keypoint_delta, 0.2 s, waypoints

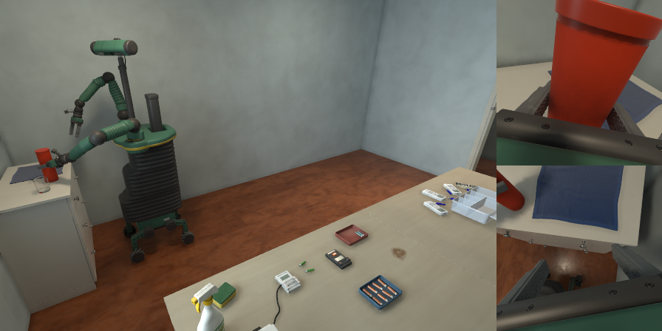R -1441 650 2127, -25 92 -31, -78 0 63, 107. L -1467 762 1766, -93 30 20, 21 0 98, 78. Base. Camera 981, -1 41 91, 100 2 0

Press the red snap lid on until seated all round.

R499500499500500500500501500 L500502499499501496501501505 B500500500
